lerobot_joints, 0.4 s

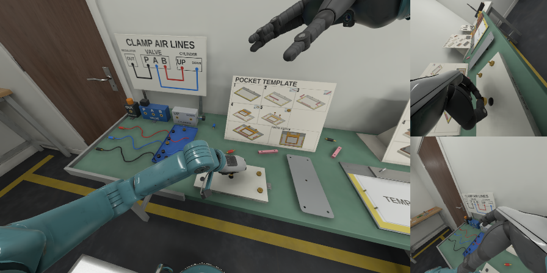R joints 93 32 -36 105 -85 78 -106, 442 -29 446, -31 77 -55, 93 36 -3, 96, tips 15 -12 123, 21 106 124, 4 106 125. L joints 43 17 -52 117 27 -75 -7, 459 -18 41, 34 2 -94, -38 92 -12, 0, tips 18 -36 106, 20 -52 108, 7 -44 66. Torso joints 281. Base. Head 13 43. Camera 159 18 491, 71 16 -69, 22 -98 0
{"right_j1.pos": 93.0, "right_j2.pos": 32.2, "right_j3.pos": -36.3, "right_j4.pos": 105.2, "right_j5.pos": -84.8, "right_j6.pos": 77.7, "right_j7.pos": -105.9, "right_grip.pos": 100, "right_thumb_x.pos": 15.0, "right_thumb_y.pos": -12.0, "right_thumb_z.pos": 123.1, "right_index_x.pos": 21.2, "right_index_y.pos": 105.6, "right_index_z.pos": 124.3, "right_middle_x.pos": 4.0, "right_middle_y.pos": 106.3, "right_middle_z.pos": 125.3, "left_j1.pos": 42.9, "left_j2.pos": 17.4, "left_j3.pos": -52.3, "left_j4.pos": 117.2, "left_j5.pos": 27.3, "left_j6.pos": -74.7, "left_j7.pos": -6.7, "left_grip.pos": 0, "left_thumb_x.pos": 17.8, "left_thumb_y.pos": -36.4, "left_thumb_z.pos": 105.8, "left_index_x.pos": 19.6, "left_index_y.pos": -52.0, "left_index_z.pos": 107.7, "left_middle_x.pos": 6.8, "left_middle_y.pos": -44.3, "left_middle_z.pos": 66.4, "t1.pos": 280.9, "forward.pos": 0.0, "left.pos": 0.0, "turn_left.pos": 0.0, "pan.pos": 12.6, "tilt.pos": 43.4}

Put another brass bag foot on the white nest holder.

{"right_j1.pos": 93.0, "right_j2.pos": 32.2, "right_j3.pos": -36.3, "right_j4.pos": 105.2, "right_j5.pos": -84.8, "right_j6.pos": 77.6, "right_j7.pos": -105.9, "right_grip.pos": 100, "right_thumb_x.pos": 15.0, "right_thumb_y.pos": -12.0, "right_thumb_z.pos": 123.1, "right_index_x.pos": 21.2, "right_index_y.pos": 105.6, "right_index_z.pos": 124.3, "right_middle_x.pos": 4.0, "right_middle_y.pos": 106.3, "right_middle_z.pos": 125.3, "left_j1.pos": 42.8, "left_j2.pos": 17.4, "left_j3.pos": -52.8, "left_j4.pos": 116.8, "left_j5.pos": 27.8, "left_j6.pos": -74.0, "left_j7.pos": -7.6, "left_grip.pos": 0, "left_thumb_x.pos": 18.3, "left_thumb_y.pos": -38.5, "left_thumb_z.pos": 104.7, "left_index_x.pos": 20.2, "left_index_y.pos": -49.2, "left_index_z.pos": 105.9, "left_middle_x.pos": 6.8, "left_middle_y.pos": -44.3, "left_middle_z.pos": 66.3, "t1.pos": 280.9, "forward.pos": 0.0, "left.pos": -0.1, "turn_left.pos": 0.0, "pan.pos": 12.6, "tilt.pos": 43.3}
